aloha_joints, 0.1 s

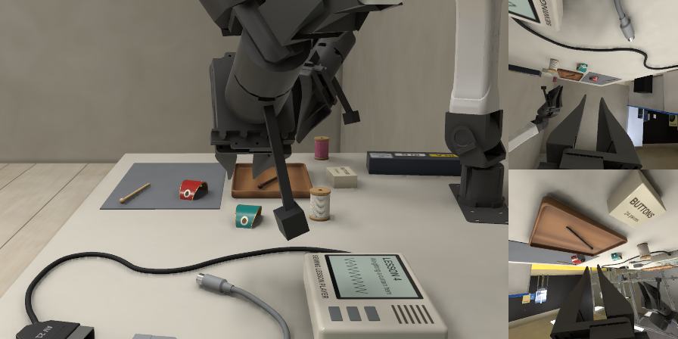R joints -33 3 116 59 43 -91, 352 -375 82, 42 60 -68, -85 53 -6, 15. L joints 30 -2 121 12 59 -26, 373 34 125, 30 -78 -55, 94 34 3, 24. Camera 259 672 297, 15 -96 -25, -99 -16 0
[0.529, -0.033, 2.104, 0.205, 1.024, -0.455, 0.32, -0.571, 0.045, 2.028, 1.023, 0.746, -1.591, 0.20]

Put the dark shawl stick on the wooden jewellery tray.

[0.529, -0.033, 2.104, 0.205, 1.024, -0.455, 0.32, -0.632, -0.106, 2.128, 1.018, 0.681, -1.513, 0.20]
